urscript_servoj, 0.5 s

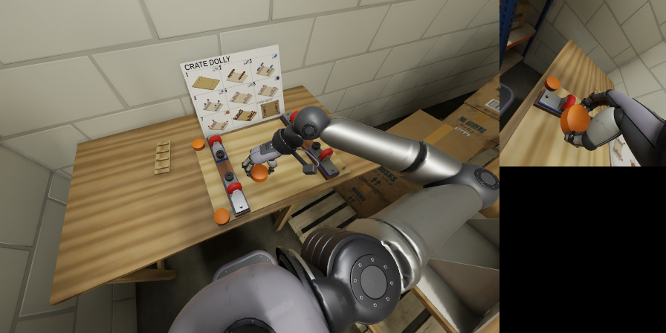R joints 111 91 77 137 -68 -62 -26, 337 -155 165, 0 1 -100, 36 93 1, 42, tips 12 13 104, 20 68 105, 5 68 105, -8 36 47. Torso joints 732. Base. Head -23 57. Camera 114 -29 591, 50 -21 -84, -39 -92 0
servoj([1.9459, 1.5969, 1.3458, 2.3943, -1.1951, -1.0812, -0.4579])
rq_move(121)
set_thumb([0.012, 0.013, 0.104])
set_index([0.020, 0.068, 0.105])
set_middle([0.005, 0.068, 0.105])
set_ring([-0.008, 0.036, 0.047])
set_torso([0.732])
set_base([0.000, 0.000, 0.0000])
set_head([-0.3982, 0.9994])

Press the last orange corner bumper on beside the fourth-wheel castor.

servoj([1.9244, 1.9836, 1.4419, 2.2100, -1.1537, -1.3112, -0.6980])
rq_move(168)
set_thumb([0.015, 0.048, 0.092])
set_index([0.018, 0.049, 0.101])
set_middle([0.005, 0.049, 0.099])
